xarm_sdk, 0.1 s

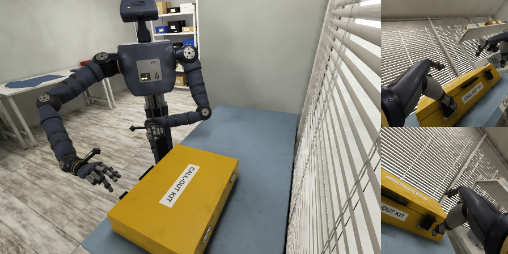R 634 -190 131, 52 62 -59, 41 43 81, 96, tips 15 -11 123, 24 105 124, 6 106 125, -10 40 66, -21 40 59. L 435 -35 135, 88 5 -47, -46 -12 -88, 96, tips 15 12 123, 24 -104 125, 7 -107 125, -10 -40 66, -21 -39 59. Base. Camera 1191 13 622, -86 15 -48, 21 98 -7
right.set_servo_cartesian([634.4, -189.6, 131.0, 126.1, -1.8, 138.9])
right.set_gripper_position(850)
right.move_thumb(14.9, -11.1, 123.3)
right.move_index(24.1, 105.4, 124.4)
right.move_middle(6.2, 106.1, 125.5)
right.move_ring(-9.9, 40.0, 66.3)
right.move_little(-21.3, 39.6, 59.2)
left.set_servo_cartesian([434.9, -34.8, 135.4, -118.2, -5.0, -84.3])
left.set_gripper_position(850)
left.move_thumb(14.7, 12.4, 122.8)
left.move_index(24.1, -104.3, 124.8)
left.move_middle(6.8, -106.6, 125.2)
left.move_ring(-9.9, -39.8, 66.3)
left.move_little(-21.4, -39.3, 59.3)
base.move(0.0, 0.0, 0.0)

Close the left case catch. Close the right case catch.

right.set_servo_cartesian([617.2, -208.8, 145.6, 126.1, -1.8, 139.2])
right.move_thumb(15.0, -11.8, 123.6)
right.move_index(24.0, 105.5, 124.4)
right.move_middle(6.2, 106.8, 125.8)
right.move_ring(-9.9, 40.0, 66.4)
right.move_little(-20.7, 39.7, 58.3)
left.set_servo_cartesian([417.6, -54.5, 150.1, -118.0, -5.1, -84.3])
left.move_thumb(14.9, 12.1, 123.0)
left.move_index(24.2, -106.3, 124.6)
left.move_middle(6.7, -106.8, 125.1)
left.move_ring(-9.9, -39.9, 66.4)
left.move_little(-21.2, -39.3, 59.3)
base.move(0.1, 0.0, 0.0)
